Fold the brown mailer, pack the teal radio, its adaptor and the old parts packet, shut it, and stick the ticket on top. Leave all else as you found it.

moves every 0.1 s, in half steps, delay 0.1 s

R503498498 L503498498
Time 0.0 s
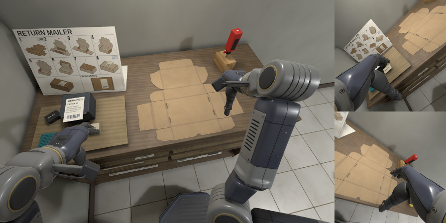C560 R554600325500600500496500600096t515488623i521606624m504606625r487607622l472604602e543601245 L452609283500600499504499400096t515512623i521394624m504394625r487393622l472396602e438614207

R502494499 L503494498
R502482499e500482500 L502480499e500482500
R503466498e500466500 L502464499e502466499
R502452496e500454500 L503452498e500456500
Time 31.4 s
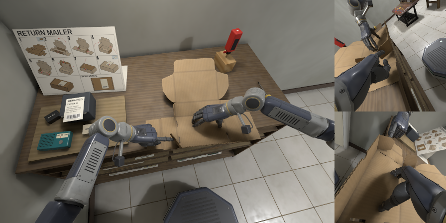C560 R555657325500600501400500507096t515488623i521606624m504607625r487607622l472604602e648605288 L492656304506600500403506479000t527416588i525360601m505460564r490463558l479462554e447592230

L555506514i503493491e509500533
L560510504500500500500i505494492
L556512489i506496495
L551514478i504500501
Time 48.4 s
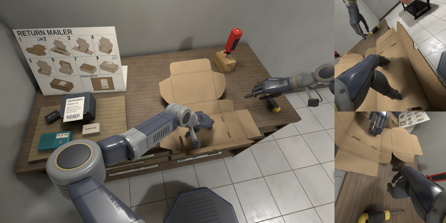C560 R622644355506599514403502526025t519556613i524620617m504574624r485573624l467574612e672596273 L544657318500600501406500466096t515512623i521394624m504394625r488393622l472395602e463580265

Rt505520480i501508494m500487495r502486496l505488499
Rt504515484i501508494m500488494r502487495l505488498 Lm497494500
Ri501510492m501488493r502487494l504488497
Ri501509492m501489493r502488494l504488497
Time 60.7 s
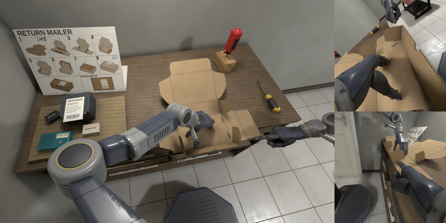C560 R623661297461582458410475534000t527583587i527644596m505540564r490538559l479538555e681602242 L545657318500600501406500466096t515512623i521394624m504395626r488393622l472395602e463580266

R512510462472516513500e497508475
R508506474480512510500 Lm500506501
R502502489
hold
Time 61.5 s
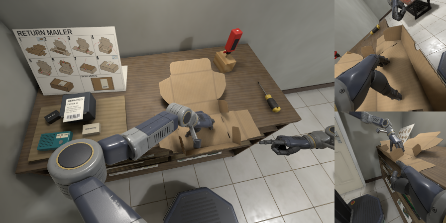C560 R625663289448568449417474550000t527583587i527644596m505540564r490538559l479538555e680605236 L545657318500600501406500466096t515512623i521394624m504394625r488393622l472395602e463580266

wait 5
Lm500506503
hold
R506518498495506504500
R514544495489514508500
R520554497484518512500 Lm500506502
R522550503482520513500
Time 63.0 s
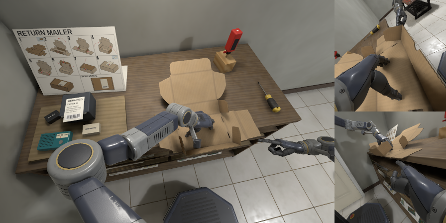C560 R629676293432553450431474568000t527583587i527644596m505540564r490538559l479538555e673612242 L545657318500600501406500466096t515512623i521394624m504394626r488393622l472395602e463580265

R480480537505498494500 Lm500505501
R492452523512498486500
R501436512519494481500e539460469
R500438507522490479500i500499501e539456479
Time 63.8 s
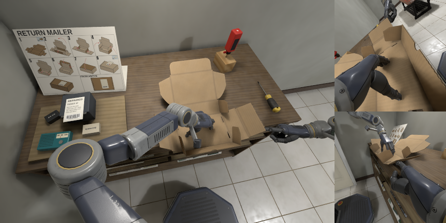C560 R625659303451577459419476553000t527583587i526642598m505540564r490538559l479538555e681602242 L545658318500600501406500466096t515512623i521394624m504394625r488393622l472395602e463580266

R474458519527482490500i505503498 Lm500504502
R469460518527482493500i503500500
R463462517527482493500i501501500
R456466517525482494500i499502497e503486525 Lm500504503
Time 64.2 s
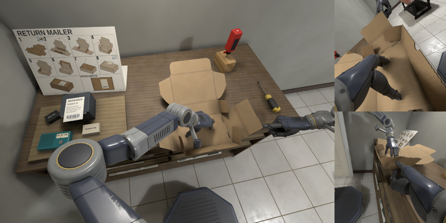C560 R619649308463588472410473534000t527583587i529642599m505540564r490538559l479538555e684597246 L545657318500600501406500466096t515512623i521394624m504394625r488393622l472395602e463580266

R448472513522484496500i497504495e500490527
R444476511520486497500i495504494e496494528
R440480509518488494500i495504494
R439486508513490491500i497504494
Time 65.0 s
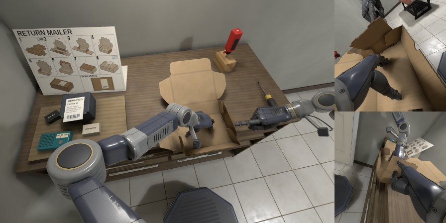C560 R596642313477596486403479511000t527583587i526646594m505540564r490538559l479538555e682593259 L544657318500600501406500466096t515512623i521394624m504394625r488393622l472395602e463580265

Ri509503495
Ri505503494
Ri497503496
Ri489499502
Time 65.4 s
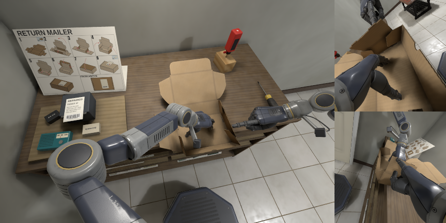C560 R595642313477597487403479511000t527583587i534649588m505540564r490538559l479538555e681592261 L545657318500600501406500466096t515512623i521394624m504394625r488393622l472395602e463580265

Ri488493510
Ri488491511
R508500501499500498500t496485517i493466527m500498516r500497515l501496512
R545500507t489441536i499425529m499524553r498519552l500504539 Lm500505502
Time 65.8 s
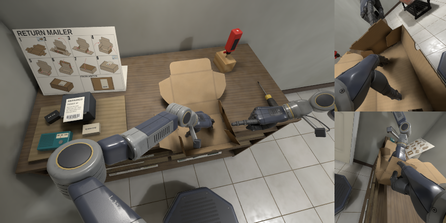C560 R596642313477596487403479511000t526581592i519636604m505538568r490536563l479536558e682592261 L544657318500600501406500466096t515512623i521394624m504393625r488393622l472395602e463580265

R583498516t489420533i501435522m499556557r496554558l496532552
R600494518t493432518i502470509m499565536r498567539l496567532e516488471
R599486520t497456501i501515502m500537509r499549511l495560506e514480482
R578464525t499479497i501527498m500518500r501519500l496530495e512472496
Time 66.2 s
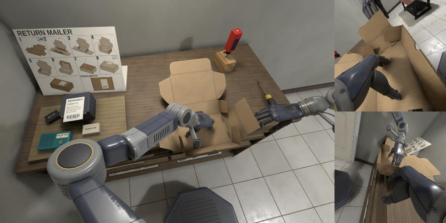C560 R616641316477597487403479511078t515498626i521583629m504599626r487599622l474593607e685590255 L545657318500600501406500466096t515512623i521394624m504393625r488393622l472395602e463580265

R549442526497502500500t500490497i500522495r500508499l498511495e510464510
R517442520487512499500
R488458511477524502500l500502499
R466476505468534504500l500501500
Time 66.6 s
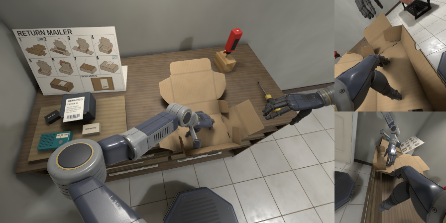C560 R621630321475595481405479522096t516488623i521601626m504606626r487607621l472604602e686584257 L545657318500600501406500466096t515512623i521394624m504394625r488393622l472395602e463580265

R453488500461540504500l500501500e500488510
R446492497458542504500e501482512
R444490501458544504500
R442488505461544504500
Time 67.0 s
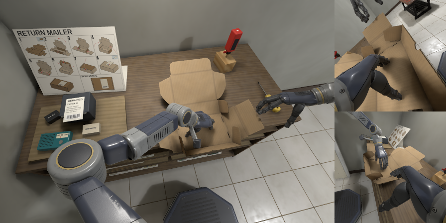C560 R609627320464585462417489555096t516488623i521601626m504606626r487607621l472605602e686580259 L545657318500600501406500466096t515512623i521394624m504394625r488393622l472395602e463580265

R442486508459544505500
R441484514459544505500
R440484519459544505500e494466532
R439484522458544504500e490458540
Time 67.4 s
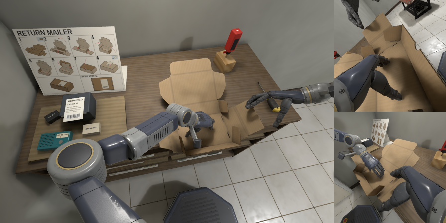C560 R596623323446570453440508580096t516488623i521601626m504606626r487607621l472605602e685576265 L545657318500600501406500466096t515512623i521394624m504394625r488393622l472395602e463580265

R440482526458544504500
R441482531459544505500
R442484535459546505500
R444484539458546504500e467450554
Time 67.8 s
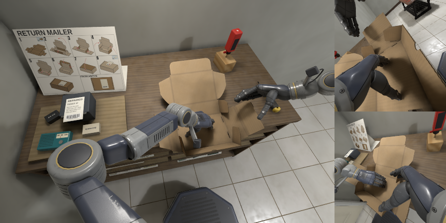C560 R584619329431555453464531588096t516488623i521602626m504606626r487607621l472605602e682570272 L545657318500600501406500466096t515512623i521394624m504394625r488393622l472395602e463580265

R450486539461542504500e462446553
R470492527477526502500
R489496508
hold
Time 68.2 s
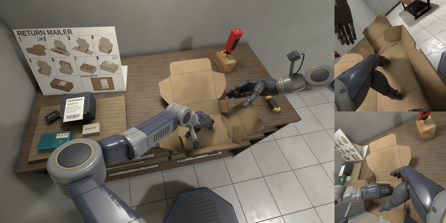C560 R575617336419543460485550585096t516488623i521602626m504606626r487607621l472605602e675560282 L544657318500600501406500466096t515512623i521394624m504393625r488393622l472395602e463580266

hold
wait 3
Ri500505498
Rt500496498i500510496m500503498r500501500
Rt497488494i500517491m500511494r500506497l500503498
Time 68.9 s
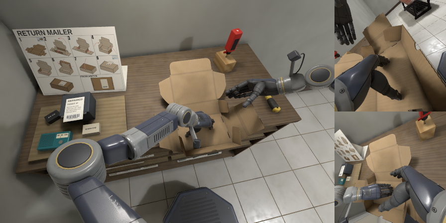C560 R575617336419543460484550585096t516488623i521602625m504606625r487607621l472605602e675559282 L544657318500600501406500466096t515512623i521394624m504393625r488393622l472395602e463580265

Rt500481488i500522486m500518488r500510494l500507495
Rt499482488i500520485m500518487r500518487l498514488
R500500500t500489491m500510492l498515486 Lm500505503
Rt500495494i500506494m500507494
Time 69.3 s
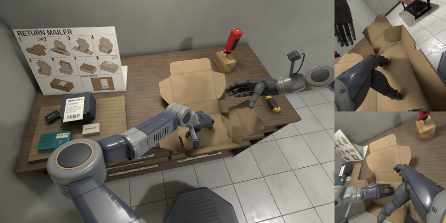C560 R575617336419543460484550585096t514467611i521626611m504625612r487622612l471614595e675559282 L544657318500600501406500466096t515512623i521394624m504393625r488393622l472395602e463580265

Rr500507495
Lm500505502
Rr500503497l499504496
hold
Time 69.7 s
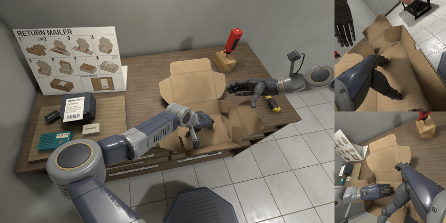C560 R575617336419543460484550585096t515464606i521629607m504630608r487631605l470620589e675560282 L544657318500600501406500466096t515512623i521394624m504394626r488393622l472395602e463580265

Rl499504496 Lm500505501
Rl499503496
hold
hold
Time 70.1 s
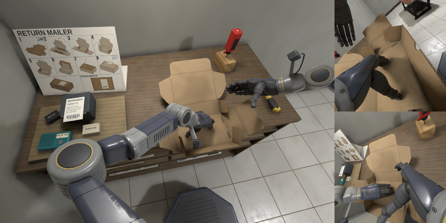C560 R575617336419543460484550585096t515464606i521629607m504630608r487631604l469624584e675560282 L545657318500600501406500466096t515512623i521394624m504394625r488393622l472395602e463580265

hold
hold
R483526520
R467552536
R469558515
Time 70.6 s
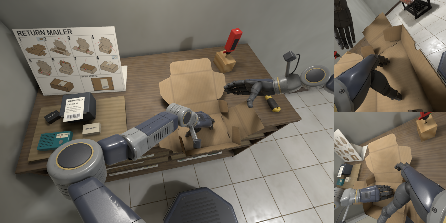C560 R571622340419543460484550585096t515464606i521629607m504630608r487631604l469625583e672564286 L545657318500600501406500466096t515512623i521394624m504393625r488393622l472395602e463580266

R481550484
R491534464
R499522458501498502500e507504492
R505510456504492502500e515504484
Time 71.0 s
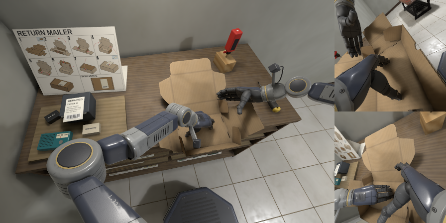C560 R569630334419543459483549585096t515464606i521629607m504630608r488631604l469625583e672568286 L545657318500600501406500466096t515512623i521394624m504393625r488393622l472395602e463580265

R510506453508488501500e523514473 Lm500505502
R511512447517486503500
R513522443525484507500r497498502
R515532442527484510500
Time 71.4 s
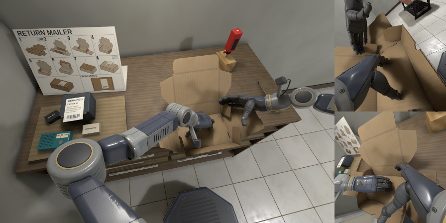C560 R571632325422546458475539589096t515464606i521629607m504630608r491632603l469625583e676571281 L544657318500600501406500466096t515512623i521394624m504393625r488393622l472395602e463580266

R515540447528484512500
R516546454528482512500r495497503
R514550462527482510500r492497503e495596422 Lm500506502
R513548473525484511500r490497504e484586430
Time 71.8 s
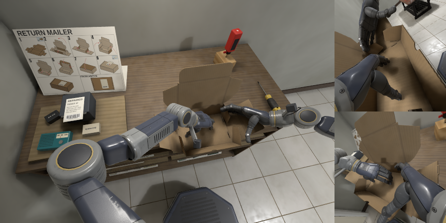C560 R575640314423551462461509591096t515464606i521629607m506630608r494632603l469625583e681595259 L544657318499600501406500466096t515512623i521394624m503393625r488393622l472395602e463580266

R513546481525486511500e473584433
R510544490525490511500r488497503
R506542495524496512500r488496503
R500538497521504512500r487496503 Lm501506502
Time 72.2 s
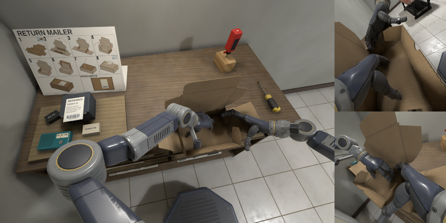C560 R576646311422553468454486588096t515464606i521629607m506630608r493631604l469625583e676608247 L544657318500600501406500466096t515512623i521394624m503393625r488393622l472395602e463580266

R493536498518512511500r487496503
R486528498508522507500r488496503
R482518499496528501500r488495504e495502469
R484506499479528495500r487494504e539464516
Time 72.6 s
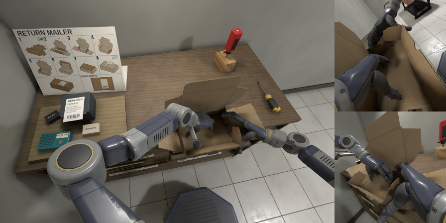C560 R573650311415551488468468589096t514464606i521629607m505630608r491633603l469625583e666620231 L544657318500600501406500466096t515512623i521394624m504393625r488393622l472395602e463580266

R487498499468522494500e563440556
R493502500475512496500r486493505e546452553
R498508501484506499500t502500500 Lm502507502
R501512502r486492506 Lm501507503
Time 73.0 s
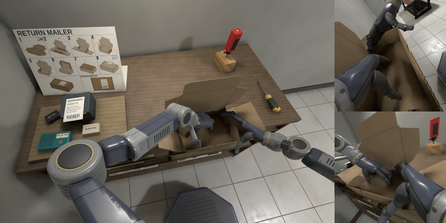C560 R571648311416553491476478595096t514463606i521629607m504630608r490632603l469625583e674613237 L544657318500600501406500466096t515512623i521394624m504393625r488393622l472395602e463580266

Rr485492506
Rt502500501
Rt501501502r485491505 Lm501507502
Rt490509508
Rt490519513
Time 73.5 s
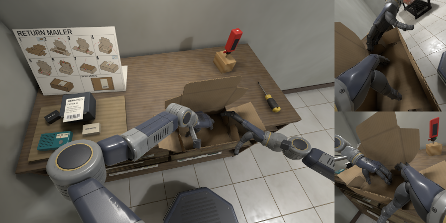C560 R571648311416553492476478595096t515464607i521629607m504630608r489632604l469625583e674613237 L544657318500600501406500466096t515512623i521394624m504393626r488393622l472395602e463580266

Rt490520511
Rt491521508
Rt491520504
Rt492514501 Lm501507501
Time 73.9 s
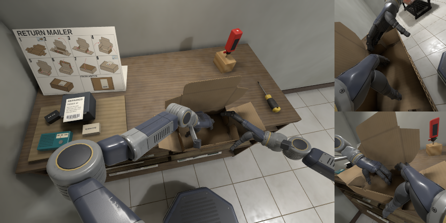C560 R571647311416553492476478595096t499488620i521629607m504630608r488631604l469625583e674612238 L544657318500600501406500466096t515512623i521394624m504393626r488393622l472395602e463580266

Rt494505499
Rt498499499
Rt500498500
Lm501508502
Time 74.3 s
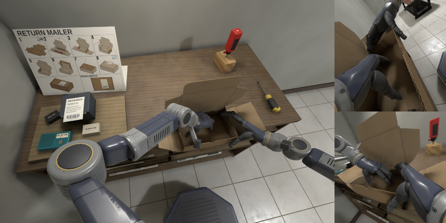C560 R571647311416553492477478595096t493494620i521629607m504630608r488631603l469625583e674612238 L544658318500600501406500465096t515512623i521394624m504393625r488393622l472395602e463580266

Rt498500500
Rt495501499
Rt494501498
Rt495501498
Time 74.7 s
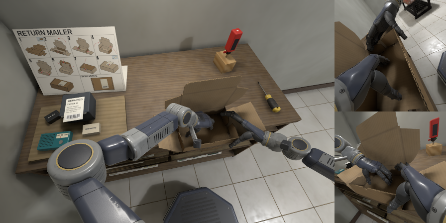C560 R571647311416553492477477595096t492493620i521629607m504630608r488631603l469625583e674612238 L544658318500600501406500466096t515512623i521394624m504393625r488393622l472395602e463580266

Rt496501499
Rt498502500
hold
Rt497501499 Lm501509503
Rt495501499
Rt493501498
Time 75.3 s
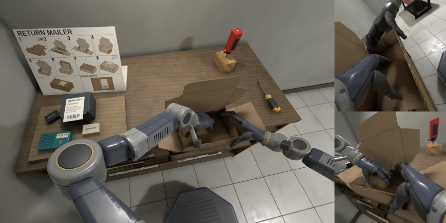C560 R571647311416553492477478595096t484493617i521629607m504630608r488631603l469625583e674612238 L544657318500600501406500466096t515512623i521394624m504393625r488393622l472395602e463580266

hold
Rt497500498
Rt499504500r486493504 L494492495t500486501i500513501m500511500r500508500l500506503
L489452495t500483501i500516501m500513500r500512500l501509505
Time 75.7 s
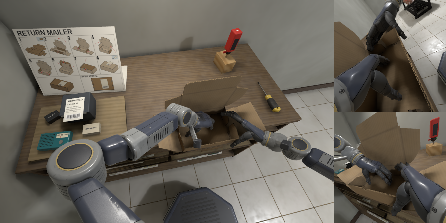C560 R571647311416553492477478595096t479492615i521629607m504630608r488631603l469625583e674612238 L544657318499600501406500466096t515511623i521395624m504394626r488394622l472396602e463580266

L487414499497500502500t500485501i500514501m500510499r500512500e482442496
L480404497499502498500t500487500i500513500m500511499r500512500l500506503e473444483
L467412492501504492500t500486500i500512500m500512500r500512500l500508503e463470463
L449424491504504485500t500489500i500511500m500512500r500512500l500509502e454502440
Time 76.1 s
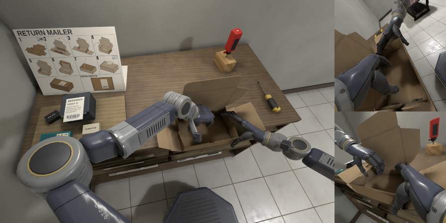C560 R571647311416553492477478595096t479493615i521629607m504630608r488632603l469625583e674612238 L540640317499600500406499467061t515490624i521416625m504412625r488411622l472406607e459570264

L432436488505506476500t500496500i500505500m500511500r500512500l500511501e449528421
L419446485508508470500t500498500i500503500m500505500r500505500l500511500e451546407
L412450485511510467500t500502500m500499500r500504500l500506500e463556406
L408454486510510466500t500494499i500505499m500500499l500503500e477556415
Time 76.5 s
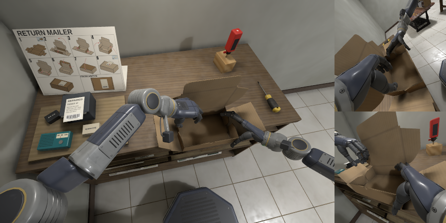C560 R571647311416553492477478595096t479493615i521629607m504630608r488632603l469625583e674612237 L526626314518598505406519472044t515483624i521424625m504423625r488422622l472421609e448575247

L408464483508510467500t500498500i500501500m500502500e490552428
L409478480508508467500t500495500i500503500e498550440
L410500479508504464500t500502501i500498501e507556448
L409520477508502464500t500502500i500498500m500501500e513556456
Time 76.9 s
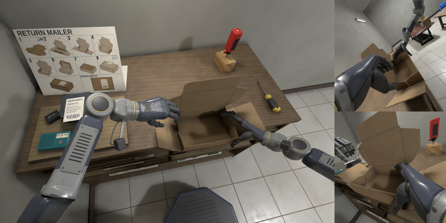C560 R571647311416553492477478595096t479493615i521629607m504630608r488632603l469625583e674612237 L504619310546588511414548481039t515479624i521427625m504424625r488424622l472422609e446589227

L412538475506502468500e518552470
L418552476504502472500e519546486
L427566479503500478500e518536501
L441580486e516524515
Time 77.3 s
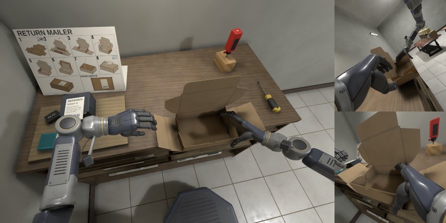C560 R571647311416553492477478595096t479493615i521629607m504630608r487632603l469625583e674612238 L486629304564575515427566484042t515482624i521425625m504425625r488424622l472422609e449599223

L471580494499502496500e517520523
L514566502499502496500e520526520
L543544508500500493500e520528510
L553520511501500492500
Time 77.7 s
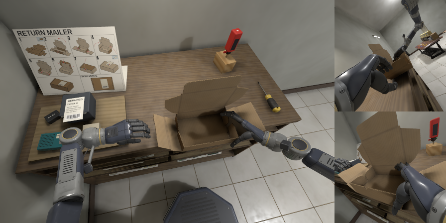C560 R571647311416553492477478595096t479493615i521629607m504630608r487632603l469625583e674612237 L485641304568572515430569485042t515482624i521425625m504425625r488424622l472422609e452603226

L553498511503500490500
L551480509502500486500
L551474509503500483500
L554474510504500482500
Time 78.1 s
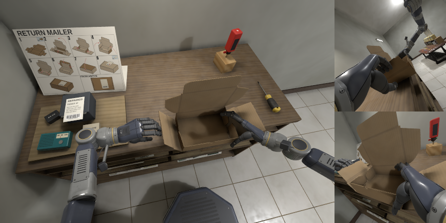C560 R571647311416553492477478595096t480494615i521629607m504630608r487632603l469625583e674612237 L496640306574565516436576486042t515482624i521425625m504425625r488424622l472422609e456608227

L557478510504500485500e528532497
L558484512501500492500e524528499
L546490509499500496500e514516499
L522494503e506504498
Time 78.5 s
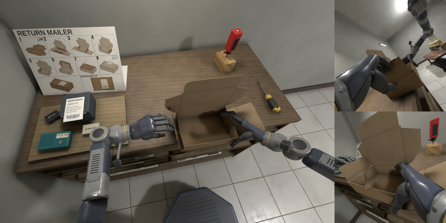C560 R571647311416553492477478595096t480494615i521629607m504630608r487632603l469625583e674612237 L509635308580558517443582488042t515482624i521425625m504425625r488424622l472422609e461614226

Le502500499
hold
L501502502
L515504504
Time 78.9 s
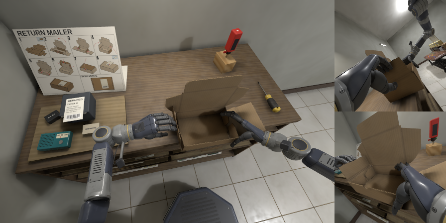C560 R571647311416553492477478595096t480494615i521629607m504630608r487632603l469625583e674612237 L510635308580557517444582487042t515482624i521425625m504425625r488424622l472422609e462615226

L539508509
L552512514500500503500i501499500
L549516516500500507500e508504514
L541520515498500514500e498494514
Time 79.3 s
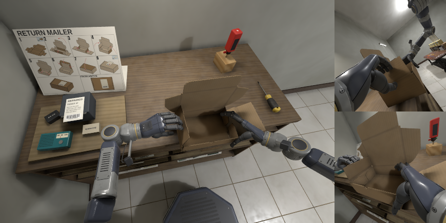C560 R571647311416553492477478595096t480494615i521629607m504630608r487632602l469625583e674612237 L519637311579559517442581487042t515482624i522425625m504425625r488424622l472422609e464616228

L531520512498502524500i500499501e488486514
L524518509501500532500
Rt496502499 L519514509505498534500
Rt495502498 L513512508508498534500i499501500
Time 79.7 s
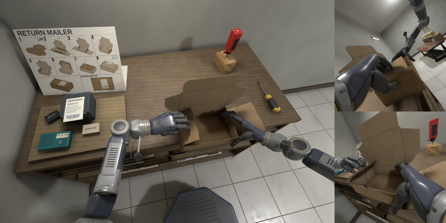C560 R571647311416553493477477595096t480494615i521629607m504630608r487633602l469625583e674612237 L523641313567572516429569488042t515482624i522424626m504425625r488424622l472422609e462614230

Rt495501498 L511510509512496533500
Rt497500498 L510512507514496532500i499502500e480478497
Rt497500498 L508512507516494533500
Rt494501496 L508514507518494531500t500499500i499503499
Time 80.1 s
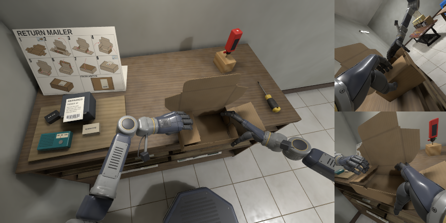C560 R571647311416553492477477595096t474494612i521629607m504630608r487633602l469625583e674612237 L525644315545585527413548492044t515482624i521423626m504425625r488424622l472422609e457609229

Rt494504497 L508516507520494527500i499504499
Rt496505498 L506516508522492526500
Rt499505500 L506518508522492526500i500502500r500503500l500503500
Rr486492505 L506518508523492525500t500494500i501503500m500501500r500505500l500505500e491490487
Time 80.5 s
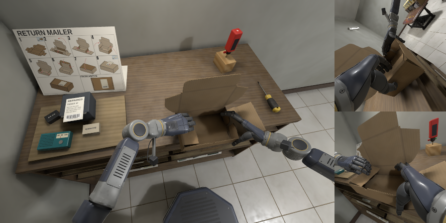C560 R571647311416553492477477595096t468496609i521629607m504630608r487633602l469625583e674612237 L525646316528587540406533493043t515483624i520424625m504425625r488424622l472422609e456608228

Rt501504501r486493504 L505520506525490524500t500492499e491492487
L504516505520492517500i500504500l500503500e495498489
L504510505510498507500m500502500r500502500
Lt501496500m500501500
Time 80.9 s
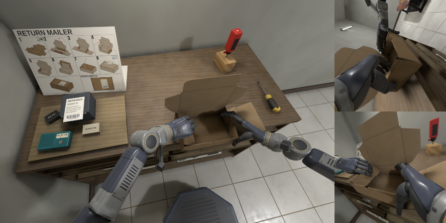C560 R571647311416554492477478595096t469496608i521629607m504630608r486634601l469625583e674612238 L525649318512582555402520492040t515480624i521425625m504426625r488429622l472427609e454606225

Lt501497500i500501500
L504504502498500501500t501498500m500499500
Lt501498500
Lt501498500
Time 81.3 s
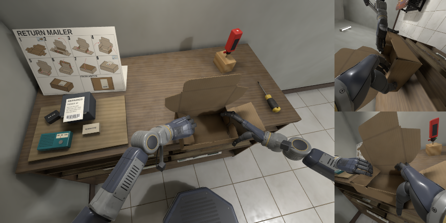C560 R571647311416554492477478595096t469496608i521629607m504630608r486634601l469625583e674612238 L525649318512582556402519492041t515482624i521425625m504426625r488430622l472428609e454606225

Lt501498500i501500500
L500508503498498501500t501490499i500504500m500502500
L496510508496496505500t501482496i500508498m500504499
L494512509495496511500i500509498
L496512508494494512500t502483496i500511498m500504499r500502500l500503500
